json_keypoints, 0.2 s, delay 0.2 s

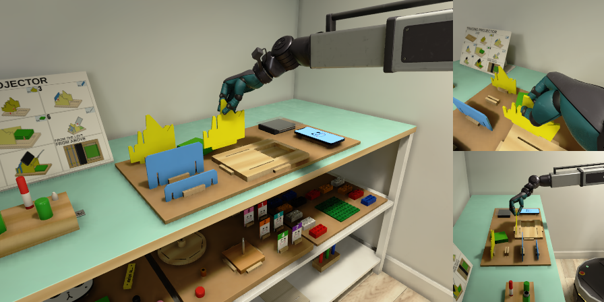R 789 -160 925, 23 52 -82, 95 -31 7, 0, tips 15 39 121, 20 55 121, 4 53 122, -12 51 120, -28 51 107. Base. Camera 351 541 1147, 48 -78 -39, -86 -51 -3
{"arm": {"points": [761.6, -222.7, 1024.0, 779.7, -157.1, 924.6, 798.6, -163.3, 925.9], "thumb": [15.3, 39.4, 121.4], "index": [20.5, 54.7, 121.0], "middle": [3.7, 53.5, 122.4], "ring": [-12.2, 51.4, 119.6], "little": [-27.8, 51.4, 106.5]}, "base": [0.0, 0.0, 0.000]}

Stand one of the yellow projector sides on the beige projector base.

{"arm": {"points": [660.2, -210.7, 1018.8, 677.8, -145.5, 919.1, 696.8, -151.7, 920.4], "thumb": [16.2, 50.6, 117.2], "index": [20.2, 48.5, 119.0], "middle": [3.9, 51.2, 121.5], "ring": [-12.5, 50.2, 118.9], "little": [-27.7, 51.7, 106.5]}}
